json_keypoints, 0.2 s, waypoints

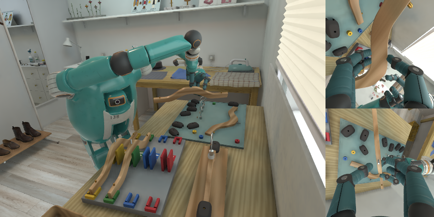R 421 252 288, -33 36 -87, -58 65 49, 30, tips 0 -24 145, 12 23 147, -12 23 147. L 434 330 217, 60 -64 -48, 66 7 75, 31, tips 0 23 144, 12 -24 146, -12 -25 146. Base. Camera 1004 -512 563, -66 63 -40, 71 70 -7
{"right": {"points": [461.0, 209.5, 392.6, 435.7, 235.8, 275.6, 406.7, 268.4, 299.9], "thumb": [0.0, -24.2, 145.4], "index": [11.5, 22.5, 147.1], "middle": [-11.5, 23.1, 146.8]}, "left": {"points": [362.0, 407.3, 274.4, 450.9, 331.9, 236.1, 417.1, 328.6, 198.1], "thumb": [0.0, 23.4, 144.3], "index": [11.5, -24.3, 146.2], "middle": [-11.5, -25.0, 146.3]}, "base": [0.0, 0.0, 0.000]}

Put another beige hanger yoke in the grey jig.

{"right": {"points": [460.1, 209.4, 389.5, 435.0, 236.4, 272.5, 405.5, 268.7, 297.1], "thumb": [0.0, -24.3, 145.4], "index": [11.5, 22.1, 147.0], "middle": [-11.5, 23.3, 146.8]}, "left": {"points": [361.9, 407.4, 274.7, 445.8, 331.5, 230.8, 421.8, 329.1, 204.0], "thumb": [0.0, -12.5, 124.9], "index": [11.5, 6.8, 132.8], "middle": [-11.5, 6.3, 132.9]}, "base": [-0.1, 0.1, 0.000]}
